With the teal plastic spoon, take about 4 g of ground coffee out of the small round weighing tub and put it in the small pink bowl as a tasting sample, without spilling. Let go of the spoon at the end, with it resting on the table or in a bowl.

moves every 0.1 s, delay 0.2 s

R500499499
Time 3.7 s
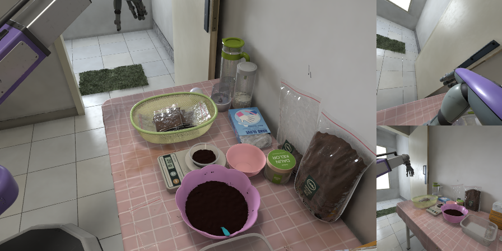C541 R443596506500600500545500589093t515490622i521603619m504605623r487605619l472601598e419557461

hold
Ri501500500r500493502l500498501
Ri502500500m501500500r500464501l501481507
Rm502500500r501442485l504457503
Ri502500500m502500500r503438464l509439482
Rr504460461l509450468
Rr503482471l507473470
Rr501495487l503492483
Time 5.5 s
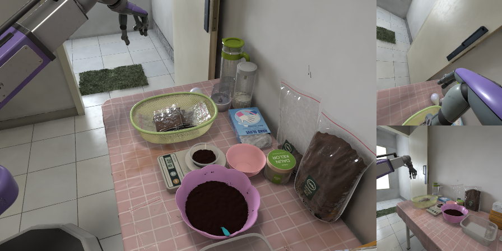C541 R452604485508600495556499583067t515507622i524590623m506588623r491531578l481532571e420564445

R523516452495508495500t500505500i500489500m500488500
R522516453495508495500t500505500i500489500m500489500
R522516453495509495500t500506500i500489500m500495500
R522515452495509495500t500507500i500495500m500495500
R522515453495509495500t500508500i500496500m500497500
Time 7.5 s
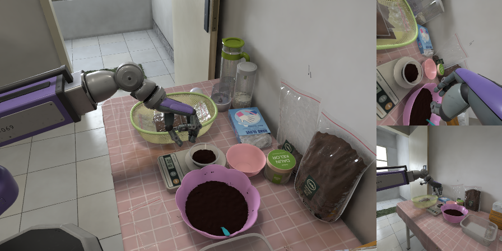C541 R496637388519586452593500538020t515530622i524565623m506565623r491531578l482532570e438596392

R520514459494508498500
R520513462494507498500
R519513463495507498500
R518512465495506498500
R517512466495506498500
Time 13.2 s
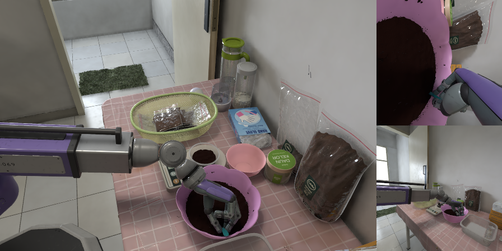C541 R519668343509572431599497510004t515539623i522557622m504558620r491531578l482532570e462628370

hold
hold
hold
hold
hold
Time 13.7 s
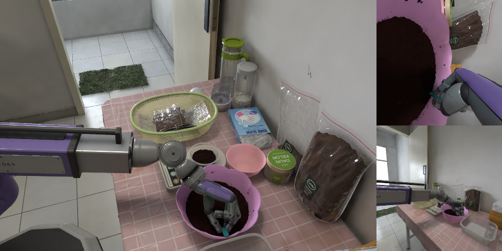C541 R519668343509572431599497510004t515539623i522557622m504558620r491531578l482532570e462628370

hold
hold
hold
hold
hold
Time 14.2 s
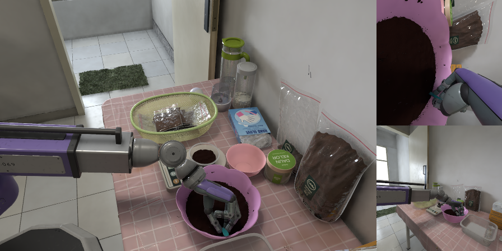C541 R519668343509572431599497510004t515539623i522557622m504558620r491531578l482532570e462628370

hold
hold
hold
hold
R500498499499500500500
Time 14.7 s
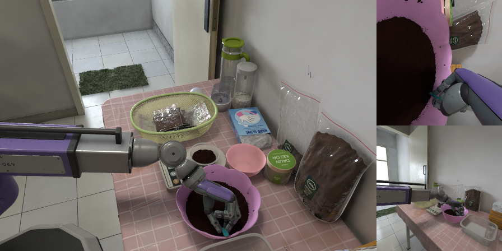C541 R519668343509572431599497510004t515539623i522557622m504558620r491531578l482532570e462628370

R500496499498500500500
R500493498496500500500
R499492498495500499500
R499491498494500499500
R499490498494500500500
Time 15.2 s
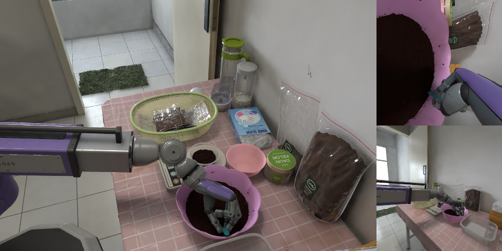C541 R519666342509569429599497510004t515539623i522557622m504558620r491531578l482532570e462627371

R500488498493500500500
R500488498492500500500
R500487498491500500500
R499485498491500500500
R499483500490500500500
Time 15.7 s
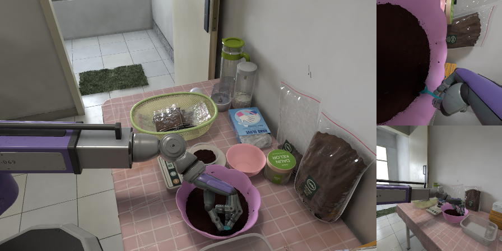C541 R519661341510560421599498511004t515539623i522557622m504558620r491531578l482532570e462626373

R499482503489500500500
R500482507488500500500
R500482509488500500500
R500484509490500500500
R499487508494500500500
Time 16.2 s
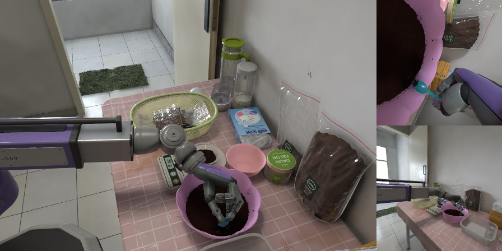C541 R519652342510545411599501511004t515539623i522557622m504558620r491531578l482532570e462624378

R499489509497501500500
R498489511500502501500
R498489516502504502500
R496489520504505503500
R495489526505506504500
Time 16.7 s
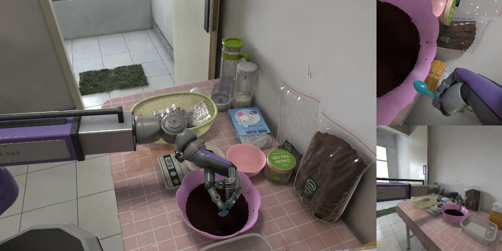C541 R519646347507539408600502509004t515539623i522557622m504558620r491531578l482532570e463621384

R494491530506506505500
R493493533506504505500
R492495536506501504500
R490497540507498502500
R490499542507495501500
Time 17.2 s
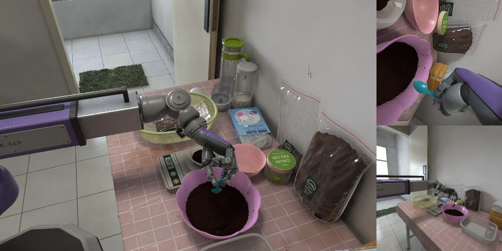C541 R516642361497547412600509502004t515539623i522557622m504558620r491531578l482532570e466613395

R489501543507494501500
R490502540506494501500
R491505535506495501500
R492508529505496501500
R493511524504497501500
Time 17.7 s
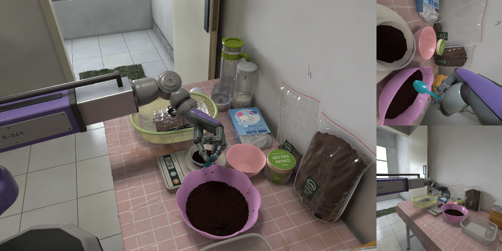C541 R512643382503557418599510511004t515539623i522557622m504558620r491531578l482532570e460609408

R494513521503497500500
R496513516502498500500
R497510511502499500500
R498506506
hold
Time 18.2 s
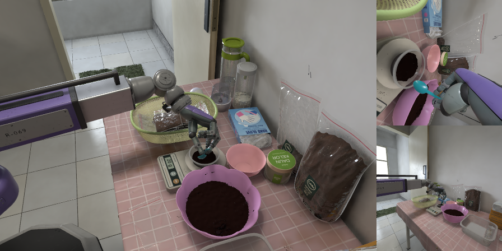C541 R509649393507561421598510516004t515539623i522557622m504558620r491531578l482532570e456612415

R499500501
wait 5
R500499499
hold
hold
hold
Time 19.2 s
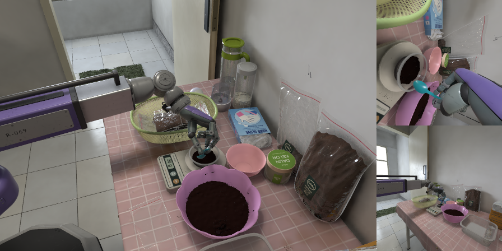C541 R509650394507562422598510517004t515539623i522557622m504558620r491531578l482532570e456613416

R499504499501498499500
R499509500503497498500
R498514500505497498500
R499516500507498499500
R499516499509499501500
R500513499511500502500
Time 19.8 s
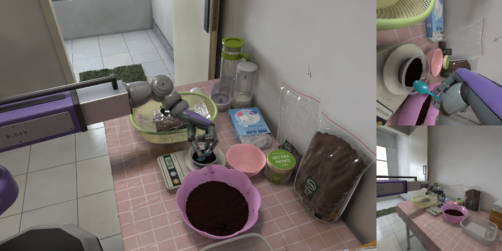C541 R508654394511565425598507520004t515539623i522557622m504558620r491531578l482532570e454616414

R500510499514500503500
R499507500517500504500
R499505501519500504500
R499504503518500504500
R499504504515500503500
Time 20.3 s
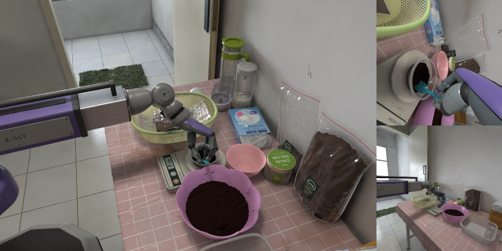C541 R508661395508581442597507522004t515539623i522557622m504558620r491531578l482532570e455616407

R498504506513500503500
R498502505513500503500
R499500504514500503500
R500496501514500503500
R500493497515500503500
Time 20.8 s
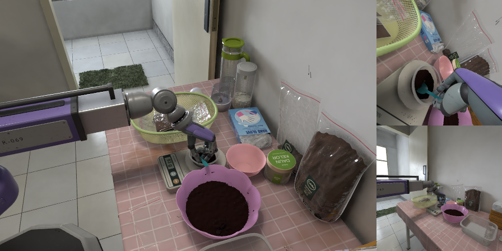C541 R508663398503593464597506524004t514539623i522557622m504558620r491531578l482532570e456614399

R500489494515500504500
R501486492514500503500
R506487491511500503500
R511490491508499502500
R522494492505496501500
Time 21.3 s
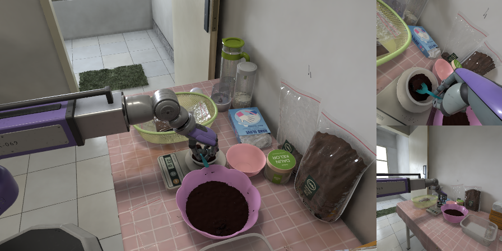C541 R508659397498599488597505525004t514539623i522557622m504559620r491531578l482532570e458609388

R531497493503493501500
R539498495502492501500
R542499495502491500500
R542499496501491499500
R541499496500491499500
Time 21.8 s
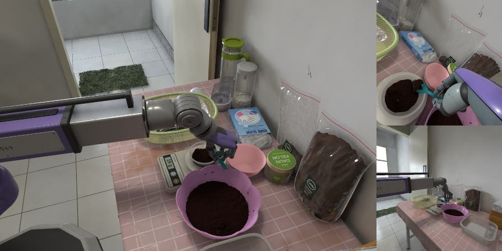C541 R522657393496600495594506535004t514539623i522557622m504559620r491531578l482532570e472607380

R539499496498492499500
R536499497497492498500
R533500498496493498500
R529500498496494497500
R522499498497495497500
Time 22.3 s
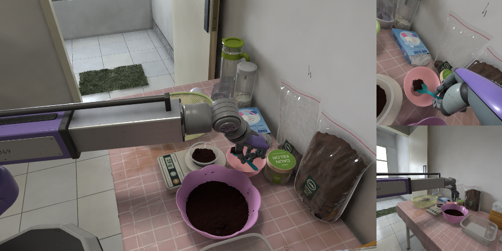C541 R542657391498600492587506548004t514539623i522557622m504559620r491531578l482532570e494606377

R516499499498496498500
R509499500498498499500
R504499500499499499500
hold
hold
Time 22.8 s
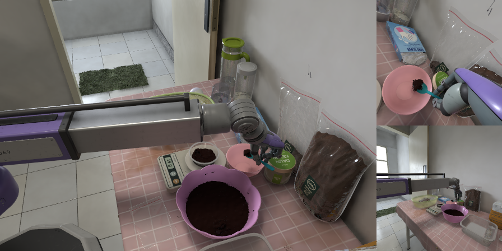C541 R551657391501599487584506554004t514539623i522557622m504559620r491531578l482532570e504606377

hold
R500499500
hold
R499499500499500499500
R498499502496500497500
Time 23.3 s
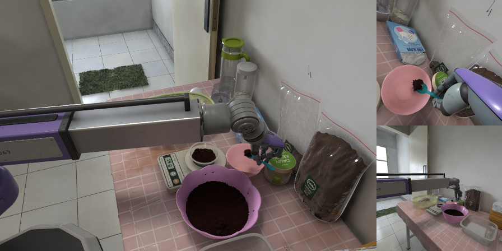C541 R552657390502599487584506554004t514539623i522557622m504559620r491531578l482532570e504607377

R497500503492501494500
R496500505487501491500
R495500507484501489500
R495500508483501489500
R494500508483501489500
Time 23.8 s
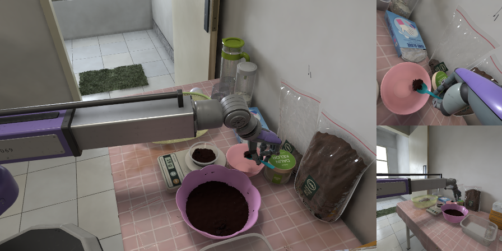C541 R551658391510596474585505553004t514539623i522557622m504559620r491531578l482532570e500607382

R494500508483500489500
R494499509482500489500
R495499510482500489500
R494498509482500489500
R494499508483500489500
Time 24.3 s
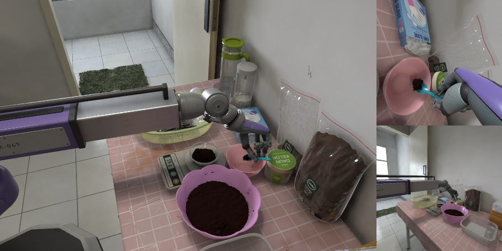C541 R549657394526581447586505550004t514539623i522557622m504559620r491531578l482532570e490613397

R494500509482500489500
R494500510482500489500
R494500509482500490500
R494500507486500491500
R495500505489500493500
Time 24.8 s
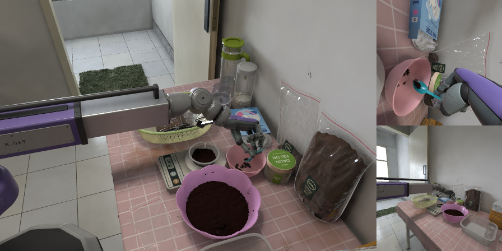C541 R547656398539555426587504549004t514539623i522557622m504559620r491531578l482532570e482622410

R494495503495501497500
R492490500499502500500
R488484498503504502500
R483479498505505503500
R477480497507508504500
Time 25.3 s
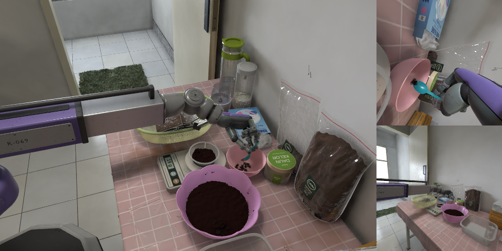C541 R544654400541544420588504547004t514539623i522557622m504559620r491531578l482532570e477626416

R470485496508510504500
R464493495509512504500
R460498495509513504500
R460502495509513503500
R464505496508512503500
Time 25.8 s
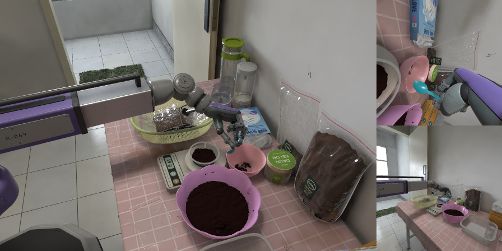C541 R530648398526556421594504534004t514539623i522557622m504559620r491531578l482532570e470616416

R476507497506508502500
R487510498504504502500
R496515499503502501500
R499519499503501501500
R500518500505500501500
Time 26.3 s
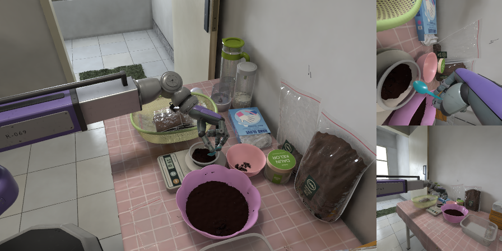C541 R517652397513565425598504521004t514539623i522557622m504559620r491531578l482532570e461614416

R500514500508500502500
R499510499512500503500
R500507499516500504500
R499505500519500504500
R499504502519500504500
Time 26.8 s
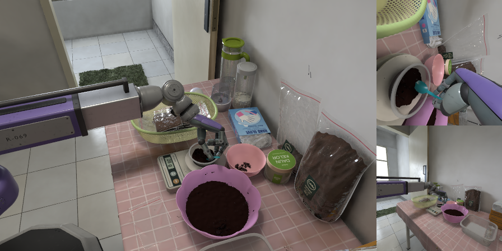C541 R516660397510575435598505521004t514539623i522557622m504559620r491531578l482532570e461618413

R499504504517500503500
R499504506514500503500
R498503506513500503500
R498501505513500503500
R499498502514500503500
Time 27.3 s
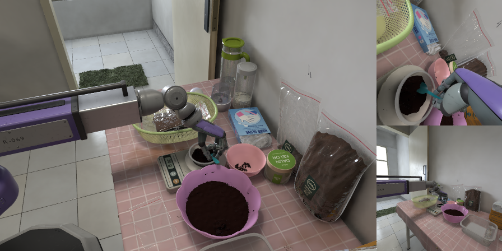C541 R516663400505591459597504522004t514539623i522557622m504559620r491531578l482532570e463615404

R500494498514500503500
R500489495515500504500
R501486493515500504500
R503487491512500503500
R508489490508499502500
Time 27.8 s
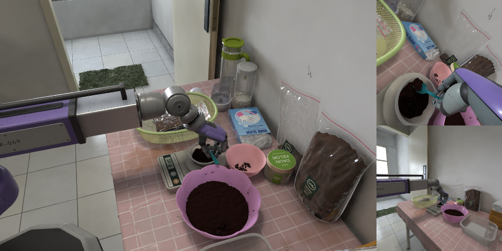C541 R516661401500598482597504523004t514539623i522557622m504559620r491531578l482532570e465611395

R519492490505496501500
R531495490502492500500
R539497490501490500500
R542498491500489500500
R541499492500489499500
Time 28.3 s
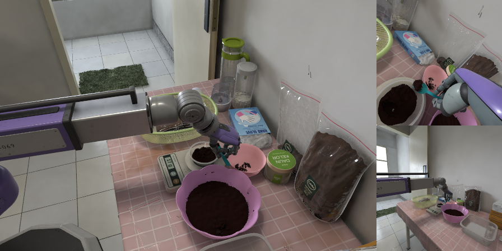C541 R525657396498600493595504531004t514539623i522557622m504559620r491531578l482532570e474607385

R538499493498489498500
R535499493497491498500
R531499494496492497500
R524500496496494497500
R516500498497495498500
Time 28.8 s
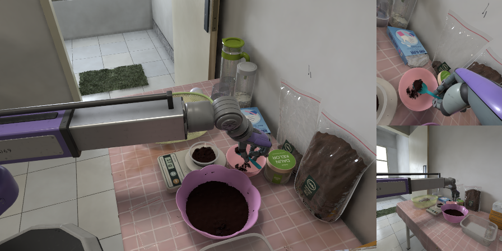C541 R545657392500600490588504547004t514539623i522557622m504559620r491531578l482532570e495606379

R509499499498497499500
R504499499499499499500
R501499500
hold
hold
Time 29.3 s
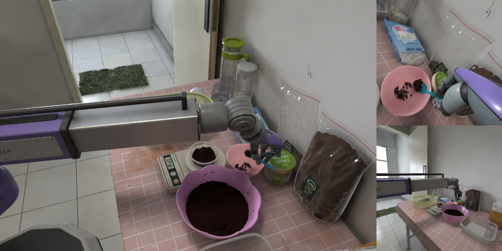C541 R551657391503599486585504552004t514539623i522557622m504559620r491531578l482532570e503607378

hold
hold
R498499502495499497500
R497500503490499494500
R496500505486500492500
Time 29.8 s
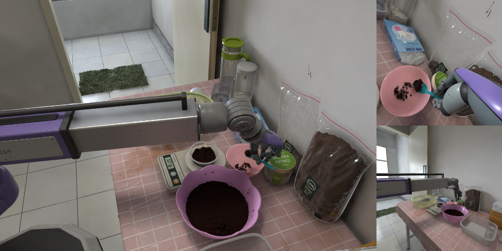C541 R552657391504599486585504552004t514539623i522557622m504559620r491531578l482532570e503607378

R496501506484500490500
R495500508483500489500
R494500508482500489500
R494500508482500489500
R494500508482500489500
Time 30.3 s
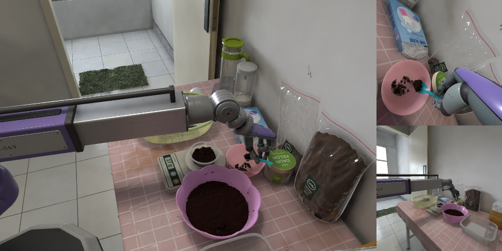C541 R550657393519590461586505551004t514539623i522557622m504559620r491531578l482532570e495609389

R494499508482500489500
R494498509482500489500
R494499509482500490500
R494499509482500489500
R494500510482500489500
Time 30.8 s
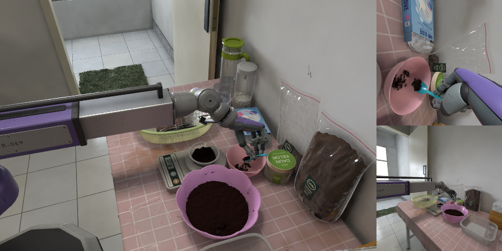C541 R548657396533569436587505550004t514539623i522557622m504559620r491531578l482532570e486616404

R494501509483500490500
R495500507487500492500
R495499504492500495500
R493494501497502498500
R490488499500503500500
